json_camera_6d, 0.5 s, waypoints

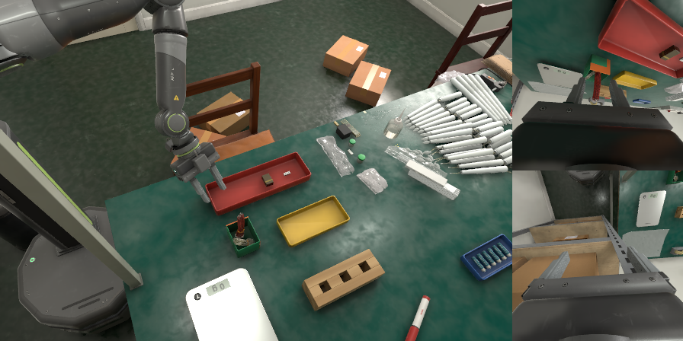R -376 192 192, -3 56 83, 91 -33 26, 110. L -112 56 836, 42 81 41, 71 -57 41, 45. Camera 857, 3 -56 -83
{"right": {"position": [-0.376, 0.192, 0.192], "rotation": [-0.421, -0.758, 0.499, 0.906, -0.332, 0.261], "gripper": 0.110}, "left": {"position": [-0.112, 0.056, 0.836], "rotation": [-0.569, -0.112, 0.815, 0.706, -0.573, 0.415], "gripper": 0.045}}

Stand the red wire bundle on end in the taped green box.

{"done": true}
